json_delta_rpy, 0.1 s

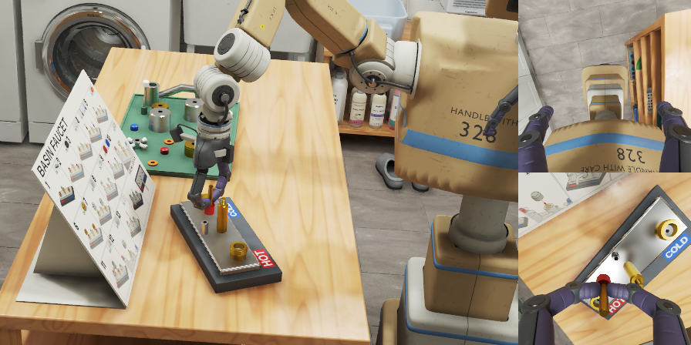R 318 -555 979, 0 -1 -100, -93 38 0, 4, tips 0 -12 129, 0 9 130. L 284 -8 1186, 0 0 -100, 0 -100 0, 126, tips 0 75 146, 0 -74 147. Base. Camera 1666 -344 1810, -87 -8 -48, -13 99 8

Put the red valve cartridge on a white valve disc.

{"right": {"position": {"x": 9.0, "y": 16.3, "z": -7.2}, "grip": 0.00}}
